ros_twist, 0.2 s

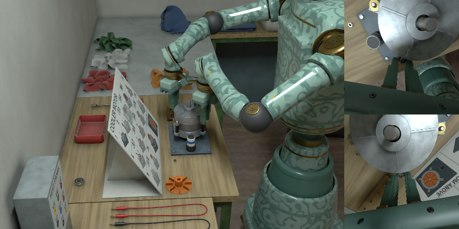R 542 -33 117, -1 1 -100, 63 78 0, 14. L 436 73 118, 1 0 -100, -63 -78 0, 14. Base. Camera 635 1354 946, -5 -84 -53, -100 7 -1

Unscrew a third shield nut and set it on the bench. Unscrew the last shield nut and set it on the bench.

right_twist: {linear: {x: -0.011, y: -0.006, z: 0.000}, angular: {x: 0.00, y: 0.02, z: -2.15}}
right_gripper: {position: 0.024}
left_twist: {linear: {x: 0.011, y: 0.006, z: 0.004}, angular: {x: 0.03, y: -0.01, z: -2.13}}
left_gripper: {position: 0.024}
cmd_vel: {linear: {x: 0.000, y: 0.000}, angular: {z: 0.00}}
